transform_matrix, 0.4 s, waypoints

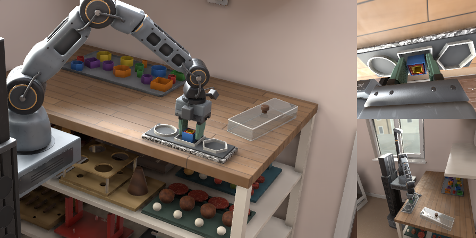R 351 -388 44, 0 0 -100, 1 -100 0, 44. Base. Camera -1087 -1094 827, 80 42 -42, 49 -87 7
matrix: 1.000 0.014 0.000 0.351 0.014 -1.000 -0.003 -0.388 0.000 0.003 -1.000 0.044; gripper: 0.044
base: 0.000 0.000 0.000

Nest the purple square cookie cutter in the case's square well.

matrix: 0.999 0.043 0.005 0.359 0.043 -0.999 -0.003 -0.374 0.005 0.004 -1.000 0.081; gripper: 0.052
